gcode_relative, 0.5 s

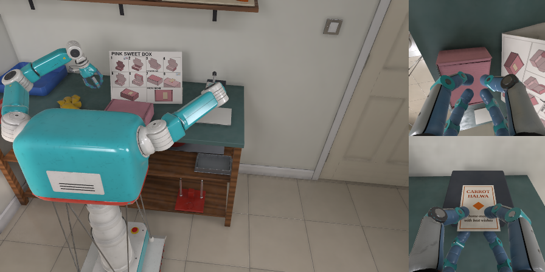R 738 -471 81, 86 -6 -51, -41 -68 -61, 33, tips 0 -24 123, 23 0 123, 0 23 123, -23 0 123. L 518 136 200, 19 -25 -95, 78 62 -1, 18, tips 0 15 123, 16 0 123, 0 -16 123, -16 0 123. Base. Camera -800 -475 983, 77 3 -63, 6 -100 3

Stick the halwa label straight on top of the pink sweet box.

T1 G91 G1 X0.0 Y-0.2 Z-1.1 A0.0 B0.0 C0.0 S25.3
T1 M100 (thumb) 0.0 4.6 -0.2
T1 M100 (index) -3.5 0.0 0.3
T1 M100 (middle) 0.0 -3.5 0.3
T1 M100 (ring) 5.0 0.0 0.6
T2 G91 G1 X0.0 Y0.0 Z0.0 A0.0 B0.0 C0.0 S18.6
